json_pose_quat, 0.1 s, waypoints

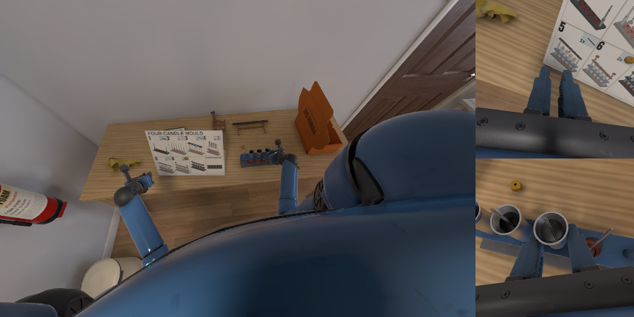R 497 -386 899, 70 7 -71, 10 -100 0, 34. L 550 276 1013, 70 -6 -71, -8 -100 0, 16. Base. Camera 92 -25 1739, 46 -18 -87, -37 -93 0
{"right": {"position": [0.497, -0.386, 0.899], "rotation": [0.017, -0.924, -0.045, -0.380], "gripper": 0.034}, "left": {"position": [0.550, 0.276, 1.013], "rotation": [0.014, 0.924, -0.038, 0.381], "gripper": 0.016}, "base": [0.000, 0.000, 0.000]}

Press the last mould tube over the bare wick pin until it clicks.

{"right": {"position": [0.485, -0.387, 0.909], "rotation": [0.015, -0.924, -0.041, -0.381]}, "left": {"rotation": [0.017, 0.923, -0.038, 0.381]}, "base": [0.001, 0.000, -0.001]}
